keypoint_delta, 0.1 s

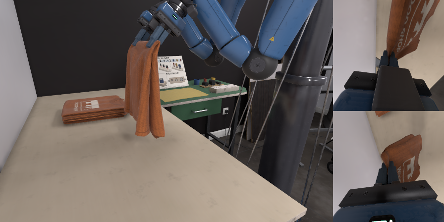R -119 19 822, -57 79 -24, 73 62 30, 7. L -46 20 649, -57 78 -25, 72 62 31, 7. Base. Camera 1214, 0 35 94, 100 0 0

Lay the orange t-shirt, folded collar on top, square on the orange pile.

R499500514503503501496498499 L500500514496498499503503501 B500500500
